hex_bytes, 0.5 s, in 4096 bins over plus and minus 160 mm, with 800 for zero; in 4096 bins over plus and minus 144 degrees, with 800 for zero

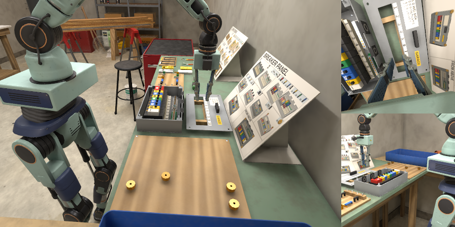R 138 379 759, 0 100 0, 100 0 -6, 28. Base. Camera 486, 1 53 85, 100 -1 0

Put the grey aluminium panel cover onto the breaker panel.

9B1B619378017FA7FFCBC800800800
